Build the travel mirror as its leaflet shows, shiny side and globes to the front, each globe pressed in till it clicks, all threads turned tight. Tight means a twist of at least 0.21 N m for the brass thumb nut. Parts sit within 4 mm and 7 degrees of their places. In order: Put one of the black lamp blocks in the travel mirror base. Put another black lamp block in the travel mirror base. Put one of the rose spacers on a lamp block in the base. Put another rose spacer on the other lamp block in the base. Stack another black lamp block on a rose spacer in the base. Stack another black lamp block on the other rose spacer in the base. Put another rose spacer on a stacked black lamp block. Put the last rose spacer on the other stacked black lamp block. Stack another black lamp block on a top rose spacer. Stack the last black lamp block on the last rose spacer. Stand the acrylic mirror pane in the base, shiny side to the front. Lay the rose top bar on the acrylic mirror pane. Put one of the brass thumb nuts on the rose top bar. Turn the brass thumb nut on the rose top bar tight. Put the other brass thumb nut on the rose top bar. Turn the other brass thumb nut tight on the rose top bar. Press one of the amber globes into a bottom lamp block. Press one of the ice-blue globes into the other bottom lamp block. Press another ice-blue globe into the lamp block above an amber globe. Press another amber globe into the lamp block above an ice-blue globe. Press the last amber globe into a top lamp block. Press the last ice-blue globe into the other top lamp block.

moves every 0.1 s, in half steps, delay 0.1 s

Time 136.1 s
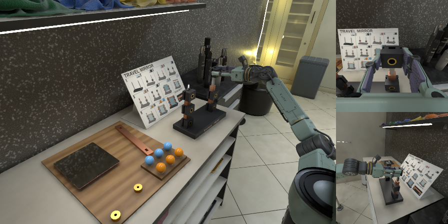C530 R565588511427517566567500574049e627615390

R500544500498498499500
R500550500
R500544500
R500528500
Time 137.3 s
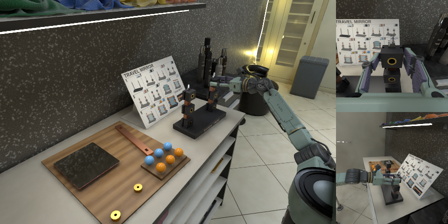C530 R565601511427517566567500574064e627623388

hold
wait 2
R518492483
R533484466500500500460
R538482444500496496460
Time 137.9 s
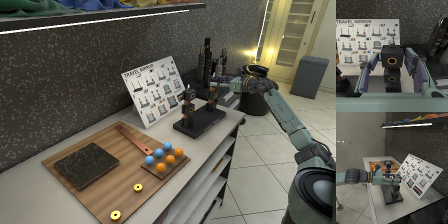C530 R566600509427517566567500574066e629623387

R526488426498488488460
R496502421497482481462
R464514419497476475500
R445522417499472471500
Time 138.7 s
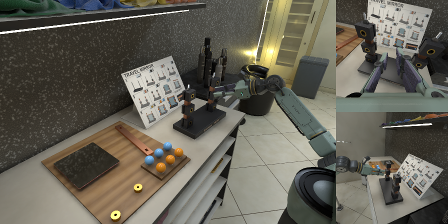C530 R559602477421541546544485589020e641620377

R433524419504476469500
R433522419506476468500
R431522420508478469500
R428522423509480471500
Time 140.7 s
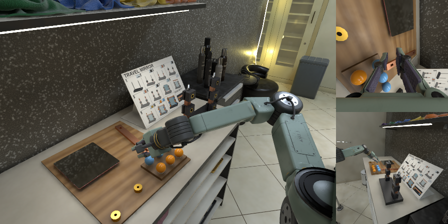C530 R473626400446569548460429557020e591580402

R408520454523486503500
R417532466518486503500
R430542480513490505500
R454542496
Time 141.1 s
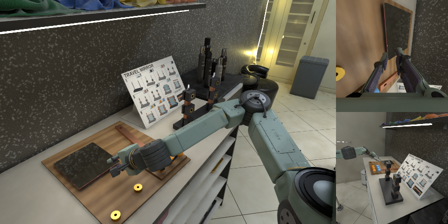C530 R453631390439560552456420540020e567581403

R478532506502498501500
R491520507
hold
R500502500
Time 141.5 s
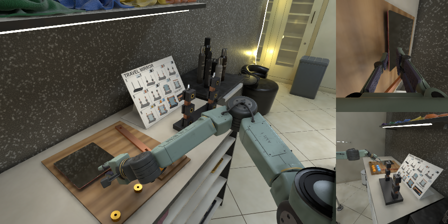C530 R446638390437557553456418537020e561586403

hold
hold
R495510507
R488520513
R486524514
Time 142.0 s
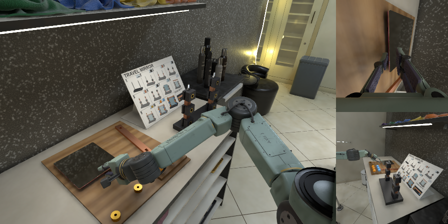C530 R445639391437557552456418537020e560587403

R487520512
R487512512
R487504512
R489504511
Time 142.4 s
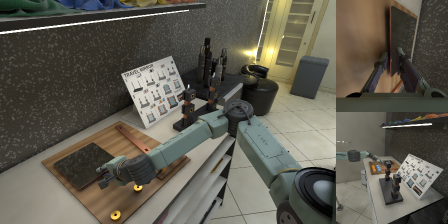C530 R442643393437557553456418537020e559589403

R491502507501500503500
R494492504507500509500
R497482503513500516500
R499472502518500520500
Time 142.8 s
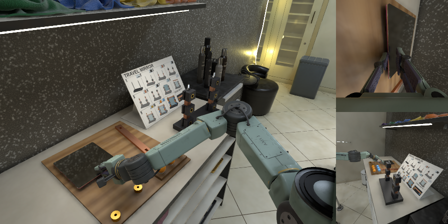C530 R440642395436554554458416535020e558590403

R499466502519500523500
R497466501517500522500
R496470500515500517500e487446488
R496472505509500510479e476390473
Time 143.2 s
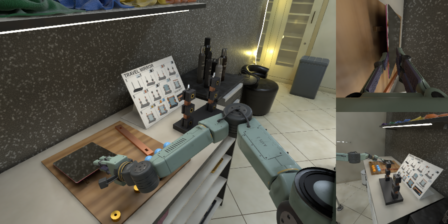C530 R440636395428536560472407524020e559593404

R493472508500500500500e487414478
R492474510491500490500e502448486
R490476509488500487500e506470491
R490474509488500487500e508488497
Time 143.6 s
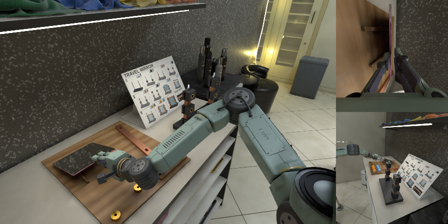C530 R438630397428535560473406523007e557576399

R487472510487500484500e507502503
R490466509485500483500e506502502
R497456503484500481500e504494500
R503446497481500477500e501494498
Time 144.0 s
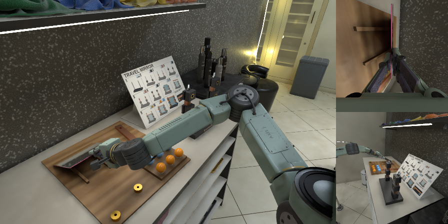C530 R436624399433549556462413532003e558574399

R506438496478500474500e493492495
R504442495476500473500e481500494
R504446495476500473500e469500492
R503456497477500471500
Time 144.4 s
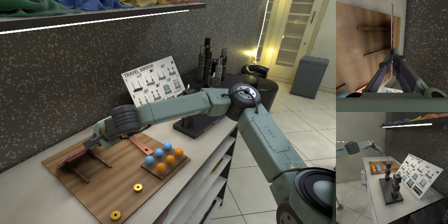C530 R437611398445570546447428545003e556573398

R502460496479500472500
R501462498478500474500
R500466500476500473500
R500472500476500473500
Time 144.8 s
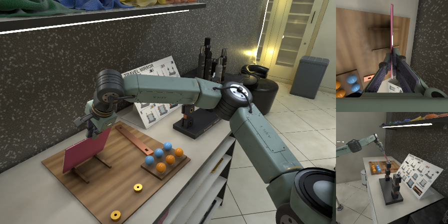C530 R437602397462587532433450555003e547570394

R498478499478500474500
R497482501479500472500
R497486503482502475500
R499494502487502484500
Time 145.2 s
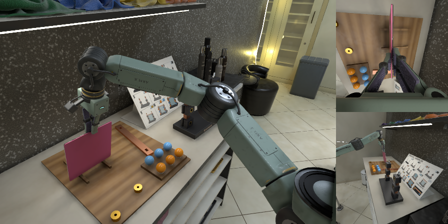C530 R437597397481597515425476562003e534567387

R501504503
R501508503
R499506502500500500500
hold
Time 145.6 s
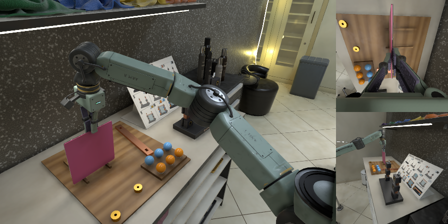C530 R437597398488599509424485564003e528568383

hold
hold
R499506502500500500510
R499506502500500500509
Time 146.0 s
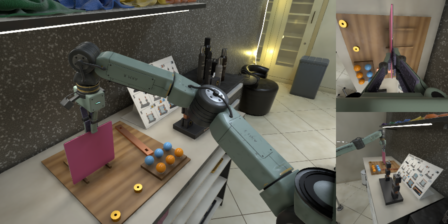C530 R437597397489599509424486563003e528568383

hold
hold
R500504500501500498500
R497516501504502495500
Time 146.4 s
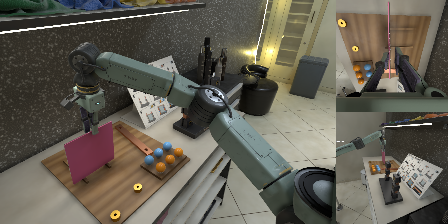C530 R437597398489599509424486563015e528568383

R497520501510502491500
R496514498519502486500
R496508498525504480500
R495506496526506478500
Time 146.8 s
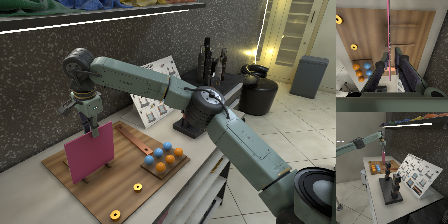C530 R436601398496598517424486563015e525568381

R497506497526506478500
R497506497526504478500
R497504497525504480500
R497504497522504483500
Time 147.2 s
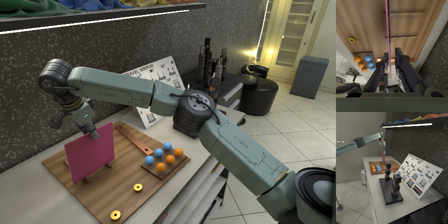C530 R436602397513593535424486564015e515567371

R498502499516502487500
hold
R500500500503500499500
R500500500
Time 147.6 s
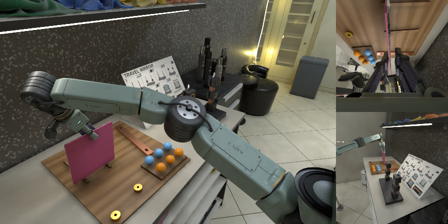C530 R435603397522586546424486563015e510568365

R500500500500500500485
hold
hold
hold
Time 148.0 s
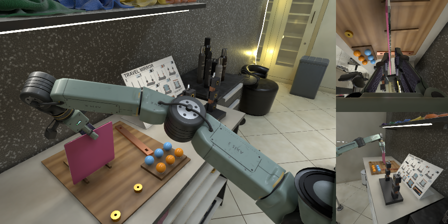C530 R435603397522586546424486563011e510568365

hold
hold
hold
hold
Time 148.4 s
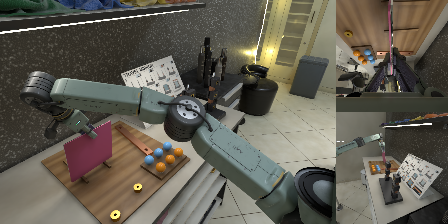C530 R435603397522586546424486563004e510568365

hold
hold
R500476500
R501454498499504502500
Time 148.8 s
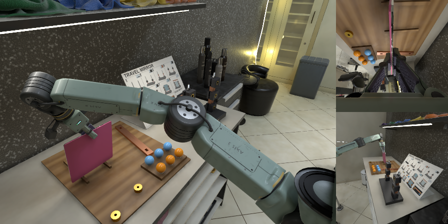C530 R435603397522586546424486563003e510568365

R509454495496514509500
R516464493494526515500
R520480493492532519500
R519492490492534519500
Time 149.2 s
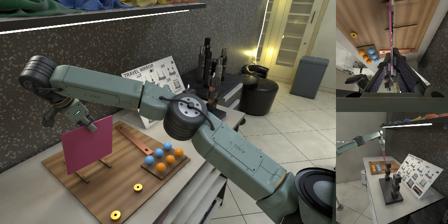C530 R437594396522589541432483571003e510565363

R522496489491534518500
R522494489491536518500
R522492489491536518500
R520492489490536515500
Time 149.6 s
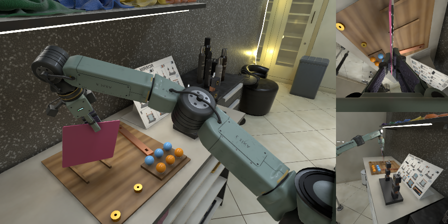C530 R442592394518594530456480588003e516563369

R522492489490536515500e530488523
R522490489490538515500
R522488487490538513500
R522486487488538513500
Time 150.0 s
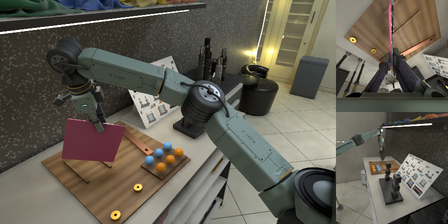C530 R446591391513597519484483597003e523561375

R522486487489538511500
R524484488489538511500
R524484488489536511500
R524482488487538510500
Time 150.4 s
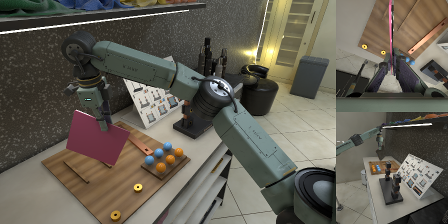C530 R451588389508599508514491599003e530559380

R524482488488538508500
R524482488489538506500
R525480486489538506500
R527478487487538506500
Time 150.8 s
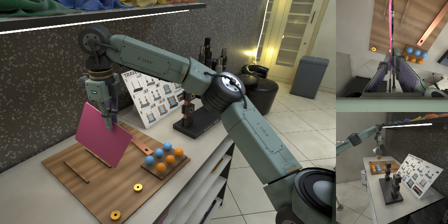C530 R457584386502600498542501591003e538558384

R529478488487538506500
R529476488488540504500
R529476488488538504500
R528476485488538504500
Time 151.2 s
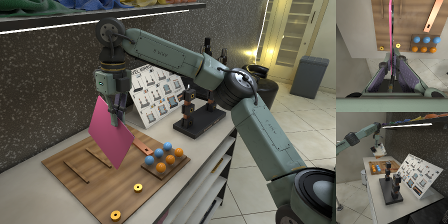C530 R463579383496599488567511574003e547556387

R529476486487538501500
R531474487487538501500e532508517
R531472487487538501500e534512518
R533474488485538500500e539498509
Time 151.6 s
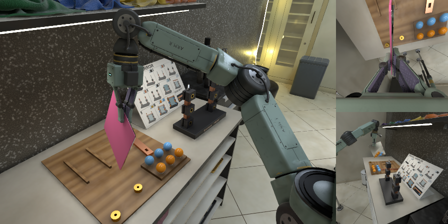C530 R469574380490598481585518550003e556555389

R534474486486538498500e541496506
R535472484486538498500e534508512
R534474486486536497500e535506510
R536474486484536496500
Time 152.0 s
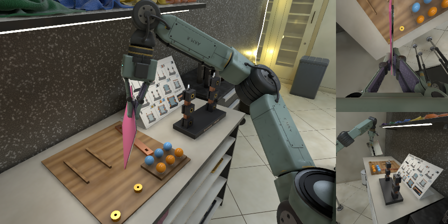C530 R477568376483595474595522521003e565556392

R536472485484538496500e543496500
R537472483486538497500e536508506
R537474483487536495500e537506504
R539474483485536494500
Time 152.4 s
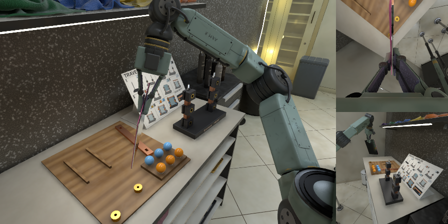C530 R485563373478593470597520490003e573556393

R542472482483538493500e545494495
R542474482483538493500e536504502
R540476482486536492500e535502499
R540476482486536492500
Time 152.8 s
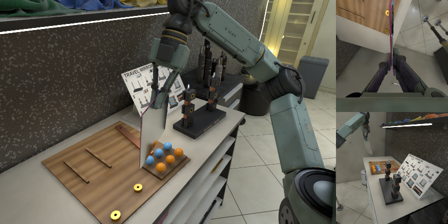C530 R493557369473590466591513461003e583556392

R540476482488534493500
R535480484488530493500e533498492
R524486488490522494500e516508502
R516492493493514495500e507508505
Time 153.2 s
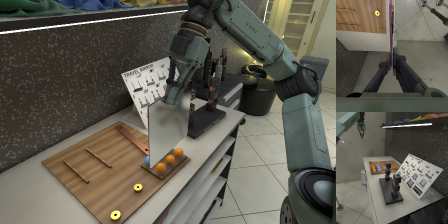C530 R502552365468588465578503438003e592554390

R510496496e503504503
hold
R500498500500500500500
hold
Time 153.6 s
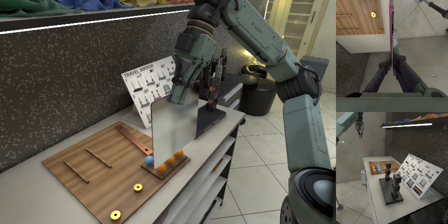C530 R504551364468588464574500433003e593555391

hold
B501498500
R500500500 B501495500
B502491500
B503487500
